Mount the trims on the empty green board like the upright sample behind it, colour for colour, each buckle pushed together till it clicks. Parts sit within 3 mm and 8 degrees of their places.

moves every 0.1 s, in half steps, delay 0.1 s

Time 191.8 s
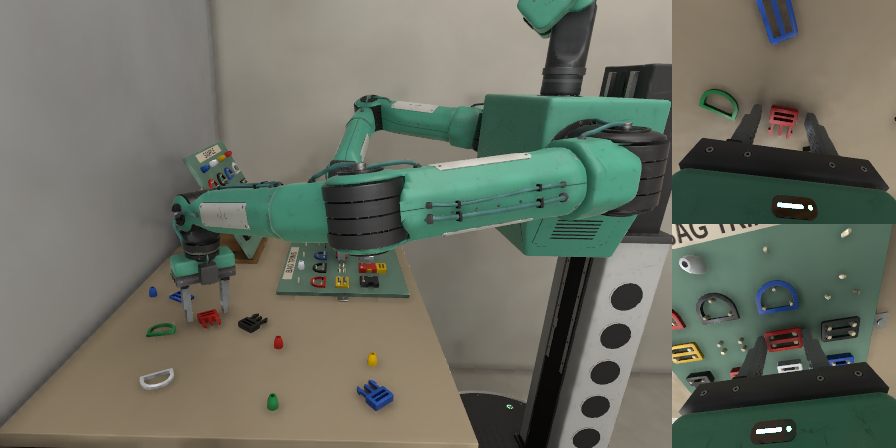C519 R505612498500600500501500600048e530523581 L437615423500600500585500552059e509539367

hold
hold
R501500499 L501498499500500500460
L501498499500500500460
L503498500500500500460
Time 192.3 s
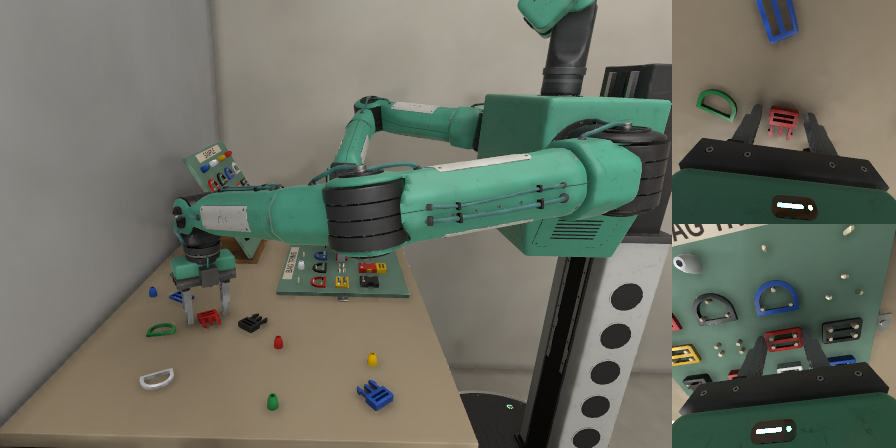C519 R505613498500600500501500600048e530524581 L438615423500600500585500552047e509540367

L503498500500500500462
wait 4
L501498496
hold
hold
hold
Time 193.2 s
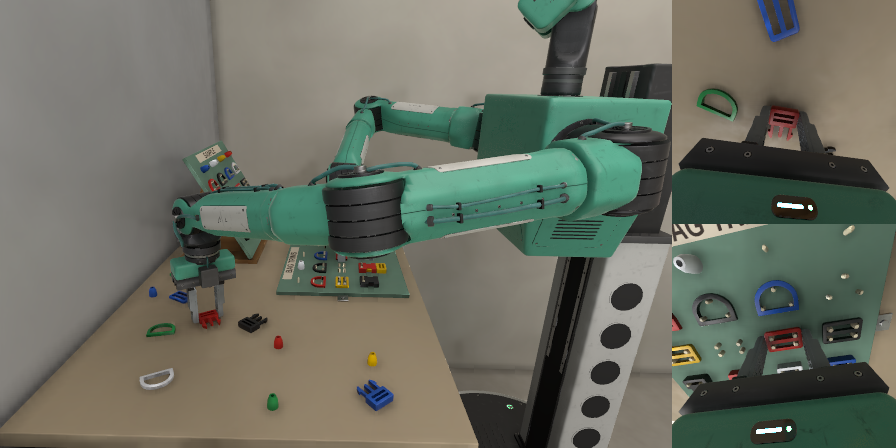C519 R505613498500600500501500600048e530524581 L438615423500600500585500552037e509540367

R501500499500500500510 L503478500
R501500499500500500509 L509456503500502500500
L534438513500508500500e502462483
R503494500 L563434524500516500500
R500478500 L586448535500534500500
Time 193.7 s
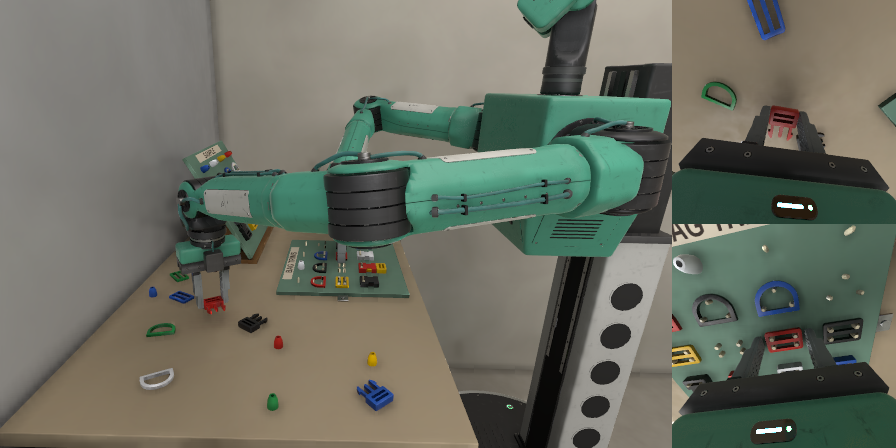C519 R505613498500600500501500600057e529524581 L444604425499600500588501547037e510533362

R493458499 L599470539500548497500
R462444497 L604486541500556497500
R431442495 L606494543501558499500e504494484
R408456492e479482469 L604500544500560500500e501494490
R396472490e472488460 L604500544499560499500e500496500
